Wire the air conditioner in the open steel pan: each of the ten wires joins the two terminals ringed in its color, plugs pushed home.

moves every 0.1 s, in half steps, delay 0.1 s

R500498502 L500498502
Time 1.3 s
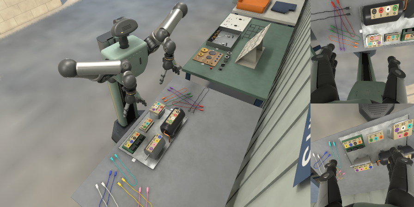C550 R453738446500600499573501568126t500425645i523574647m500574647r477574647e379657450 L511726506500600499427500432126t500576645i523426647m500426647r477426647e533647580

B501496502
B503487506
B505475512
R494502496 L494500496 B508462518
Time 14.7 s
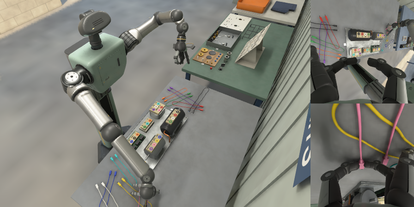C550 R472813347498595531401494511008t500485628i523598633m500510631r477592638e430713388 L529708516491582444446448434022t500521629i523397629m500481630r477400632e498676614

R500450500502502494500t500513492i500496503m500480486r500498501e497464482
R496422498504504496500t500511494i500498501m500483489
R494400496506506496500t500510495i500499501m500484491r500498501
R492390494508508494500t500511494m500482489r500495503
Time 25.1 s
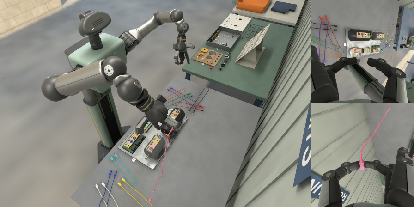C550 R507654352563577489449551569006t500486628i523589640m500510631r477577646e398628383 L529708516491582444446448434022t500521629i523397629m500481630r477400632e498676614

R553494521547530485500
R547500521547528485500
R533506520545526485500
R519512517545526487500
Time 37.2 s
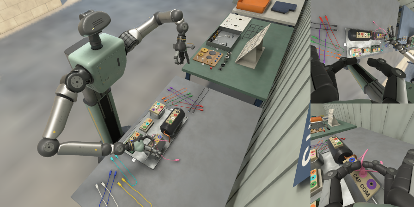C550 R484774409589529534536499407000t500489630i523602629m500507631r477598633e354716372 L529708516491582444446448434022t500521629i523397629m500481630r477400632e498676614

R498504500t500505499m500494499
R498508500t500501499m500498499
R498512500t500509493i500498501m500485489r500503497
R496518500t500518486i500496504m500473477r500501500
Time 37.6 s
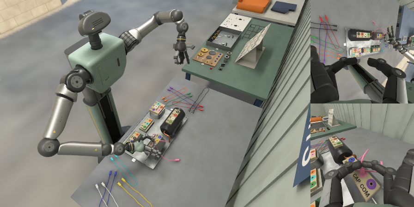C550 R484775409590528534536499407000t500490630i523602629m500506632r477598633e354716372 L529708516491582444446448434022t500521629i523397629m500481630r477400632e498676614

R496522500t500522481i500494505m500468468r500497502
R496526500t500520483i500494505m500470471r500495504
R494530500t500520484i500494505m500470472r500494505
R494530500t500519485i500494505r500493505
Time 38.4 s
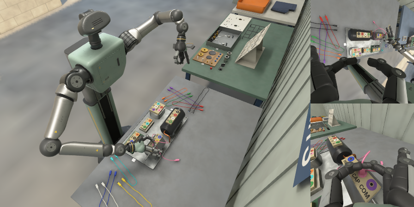C550 R485777410590527535536498407000t500493627i523589640m500503629r477589640e356718373 L529708516491582444446448434022t500521629i523397629m500481630r477400632e498675614

R490526499i500495503r500496502
R490516499i500497502r500496502
R490504499i500499500m500470473
R492504498t500513490i500505497m500478482r500504498
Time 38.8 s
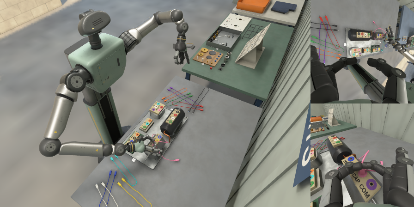C550 R485776409589528534536499407000t500493627i523586642m500503629r477583643e355718373 L529708516491582444446448434022t500521629i523397629m500481630r477400632e498675614

R492506500t500499498i500512492m500497496r500513492
R492506500t500489501i500514489m500512501r500517488
Rt500488502m500515502r500513490
Rt500488502i500508494m500515502
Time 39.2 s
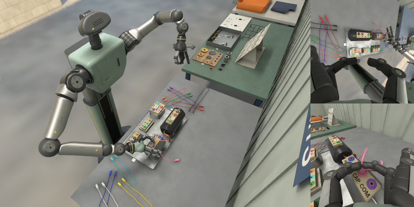C550 R485777409589529534536499407003t500488627i523596634m500509629r477596635e355717373 L529708516491582444446448434022t500521629i523397629m500481630r477400632e498676614

Ri500505496m500509501r500505496
Rt500497500m500502500
R498494500
R496480500m500499500
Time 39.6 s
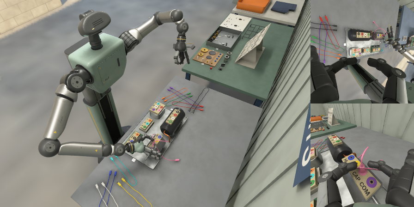C550 R484777409589529534536499407022t500479628i523603629m500519631r477603629e355717373 L529708516491582444446448434022t500521629i523397629m500481630r477400632e498676614

R492462498e492476492
R477454491e477462491
R461452486t500500501e466454494
R449450483e454444497
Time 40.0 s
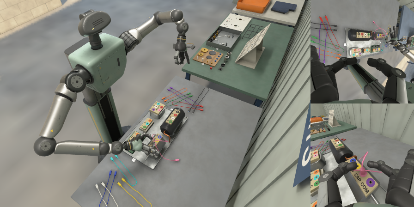C550 R480768408589529534536499407022t500480628i523603629m500519631r477603629e350710371 L529708516491582444446448434022t500521629i523397629m500481630r477400632e498676614

R441446479
R445448481494496496500
R455452483488490495500
R477460483486486495500
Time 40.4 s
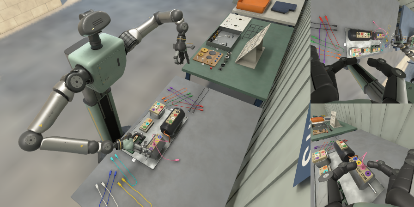C550 R470759404589529535538495407022t500479629i523603629m500519631r477603629e341699371 L529708516491582444446448434022t500521629i523397629m500481630r477400632e498676614

R499470484482484495500
R525486487476480493500
R547494487467474490500
R560504491461468488500
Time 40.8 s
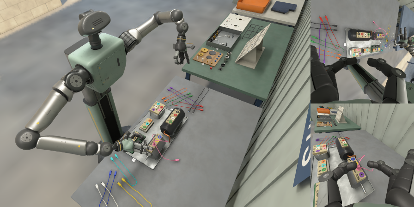C550 R473754400584531543551475418022t500479629i523603629m500519631r477603629e343697370 L529708516491582444446448434022t500521629i523397629m500481630r477400632e498675614

R562508492455464487500
R560510495453462487500
R556508497453462487500
R552508497453464487500
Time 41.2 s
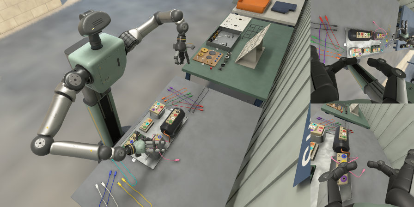C550 R487756399574539554566446448022t500479629i523603629m500519631r477603629e359704367 L529708516491582444446448434022t500521629i523397629m500481630r477400632e498676614

R552510497451464487500e587496485
R552510495451464487500
R550508495451462487500
R548512497451462487500
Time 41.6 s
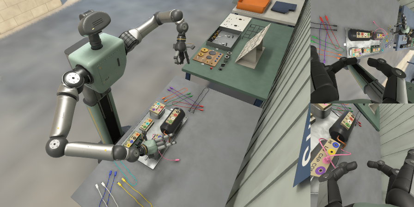C550 R496758398565550557569429484022t500479629i523603629m500519631r477603629e373703365 L529708516491582444446448434022t500521629i523397629m500481630r477400632e498676614

R548512497451462487500
R546518497451462487500
R544522495451462487500
R538530496451464487500
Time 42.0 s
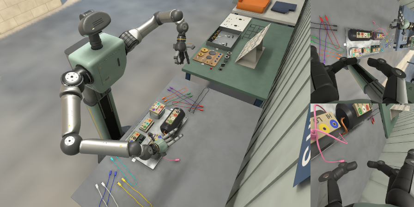C550 R507762397554564554559425530022t500479629i523603629m500519631r477603629e391699365 L529708516491582444446448434022t500521629i523397629m500481630r477400632e498676614

R534534498451464485500
R528542498453464487500
R524546499451462487500
R518550499453462487500
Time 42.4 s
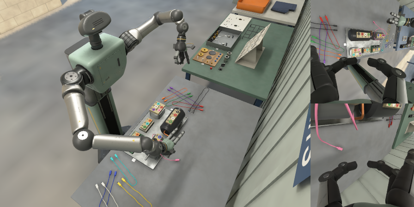C550 R515772396547578542534440573022t500479629i523603629m500519631r477603629e408695369 L529708516491582444446448434022t500521629i523397629m500481630r477400632e498676614

R512556499453462485500
R508560500453464485500e533498514
R506566500451464485500
R506570500455466487500
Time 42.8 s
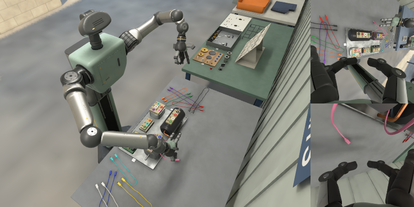C550 R517784396546584529508464593022t500479629i523603629m500519631r477603629e413694371 L529708516491582444446448434022t500521629i523397629m500481630r477400632e498676614

R504574500459468488500
R504564500469476492500
R504548500482486493500
R500526500492494496500
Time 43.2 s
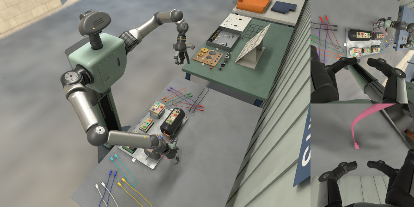C550 R519800395548586515485491598022t500479629i523603629m500519631r477603629e420699375 L529708516491582444446448434022t500521629i523397629m500481630r477400632e498676614

R496508500
hold
hold
R498504498495498512500
R496514494490494527500
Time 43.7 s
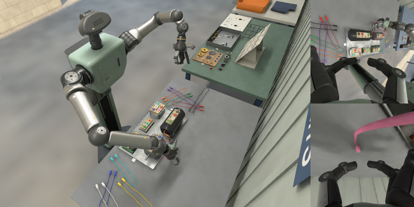C550 R519801395547587515484492598022t500479629i523603629m500519631r477603629e422700377 L529708516491582444446448434022t500521629i523397629m500481630r477400632e498676614

R498518494490494529500
R494524496492496527500
R494524498493496518500
R496522498495498510500
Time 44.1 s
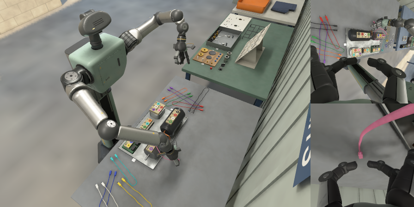C550 R518806394530595510482495598022t500479629i523603629m500519631r477603629e432699384 L530708516491582444446448434022t500521629i523397629m500481630r477400632e498676614

R496522496
R496520498
R496518500
R498514500
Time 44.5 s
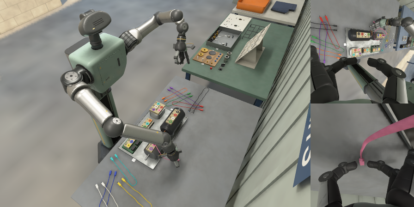C550 R518811393525596508481497598022t500479629i523603629m500519631r477603629e436702388 L529708516491582444446448434022t500521629i523397629m500481630r477400632e498676614

R496514502
R494514502
hold
Rt500504500m500497500
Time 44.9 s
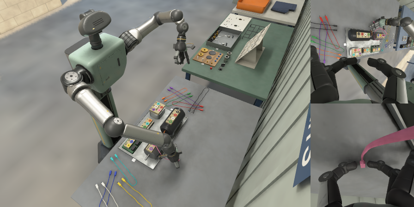C550 R519812393525596509481495598022t500479629i523605626m500519631r477603629e436703389 L529708516491582444446448434022t500521629i523397629m500481630r477400632e498676614

Rt500505500m500495500
Rt500505500m500495500
Rt500504500m500495500
Rt500503500m500495500
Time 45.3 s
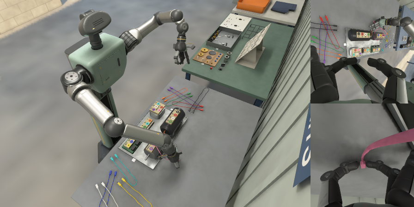C550 R519813393525596510482495598013t500484629i523606626m500514631r477603629e436703389 L529708516491582444446448434022t500521629i523397629m500481630r477400632e498676614

Rt500503500m500495500
Rt500499499m500499499
Rt500501498i500496504m500497497r500498501
Rt500502498i500494505m500495497r500495504
